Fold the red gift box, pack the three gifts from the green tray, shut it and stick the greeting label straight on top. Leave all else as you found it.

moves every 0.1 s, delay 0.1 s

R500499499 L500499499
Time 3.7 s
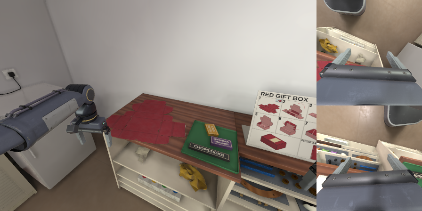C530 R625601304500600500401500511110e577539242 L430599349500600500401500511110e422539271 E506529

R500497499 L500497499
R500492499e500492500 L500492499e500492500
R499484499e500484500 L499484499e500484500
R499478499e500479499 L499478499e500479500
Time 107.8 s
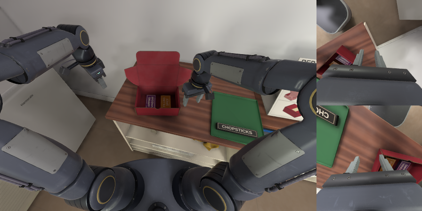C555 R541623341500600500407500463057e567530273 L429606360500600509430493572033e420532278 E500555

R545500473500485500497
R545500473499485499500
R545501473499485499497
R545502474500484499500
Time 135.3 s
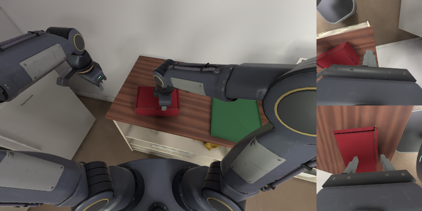C555 R503622345501597524498524403068e547528278 L432602347500599514414493551000e425529263 E500555

R497499502503500500465e509502508
R491496508510500500500e500500501
R484494512517500500500e491498495
R481495514519500500500
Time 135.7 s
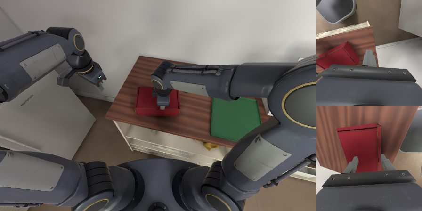C555 R499621348501593536498536407068e549529280 L432602347500599514414493551000e425529263 E500555

R481497514520500499500
R481498514520500499500
R481498513519499500500
R482497514519499500500
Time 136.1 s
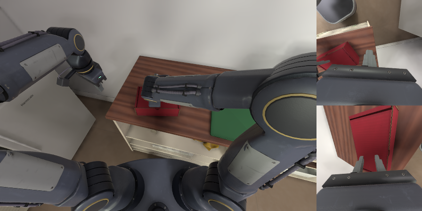C555 R491620355502580561499561420033e539529277 L432602347500599514414493551000e425529263 E500555

R482497514519500500500
R481497513519500500500
R481496513519500500500
R482496512519499500500
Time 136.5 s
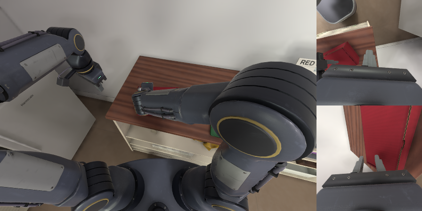C555 R484619360502563578500578437033e527530274 L432602347500599514414493551000e425529263 E500555

R483496512519499500500
R482496512520500500500
R484495510517500501500
R491496505509500501500
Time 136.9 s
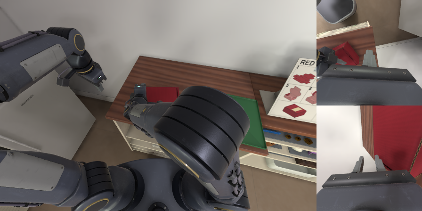C555 R476618366501537593500593463033e506537270 L433602347500599514414493551000e425529263 E500555

hold
R502499499501500500500
hold
hold
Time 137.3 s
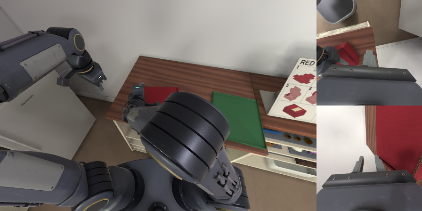C555 R475617366501534594500594466033e505538270 L433602347500599514414493551000e425529263 E500555

hold
B500497500
B499493499
B498488499
B497484498
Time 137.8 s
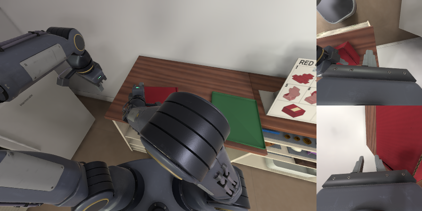C555 R475617366501534594500594466033e504538270 L433602347500599514414493551000e425529263 E500555

B497480498
R501499499 B497476497
B496471497
B495467497
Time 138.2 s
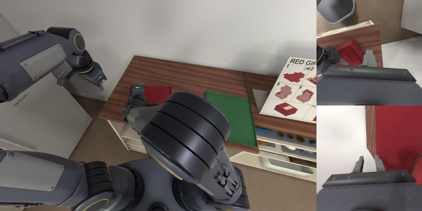C555 R475617366501534594500594466033e505538270 L433602347501599514414493551000e425529263 E500555

B495464496
B495460495
B494456495
B493452495
